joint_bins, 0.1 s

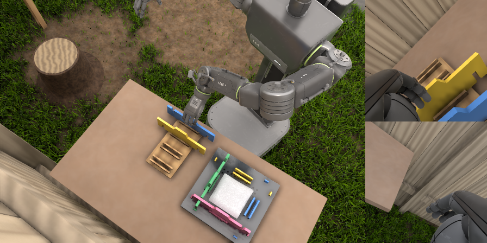R joints -61 69 89 127 87 -81 16, 354 -446 289, 0 0 -100, 100 0 0, 81, tips 13 -10 103, 18 89 104, 3 90 105, -11 90 102, -24 88 86. L joints 111 3 -122 105 69 -74 123, 481 -31 136, -1 2 -100, -96 -26 0, 42, tips 13 -12 105, 18 -67 105, 3 -66 105, -11 -67 102, -23 -69 92. Torso joints 713. Base. Camera 826 333 1249, -25 -30 -92, -77 63 0

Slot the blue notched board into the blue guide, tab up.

128 128 128 128 128 128 128 255 128 128 128 128 128 128 128 128 128 128 128 128 128 128 128 126 127 127 127 126 129 129 129 128 127 128 128 128 128 128 129 128 128 128 128 128 128 128 128 128 128 128
